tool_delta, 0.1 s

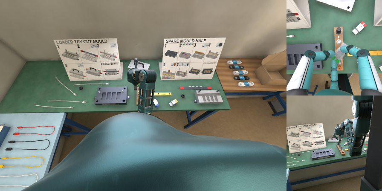R -48 612 426, -4 94 34, 85 21 -49, 28, tips 0 -8 144, 25 14 151, -26 15 152. Base. Camera 746, 0 89 46, 100 0 0

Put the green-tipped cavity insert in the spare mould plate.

R461460497507489486485t500501499i474485486m528484485
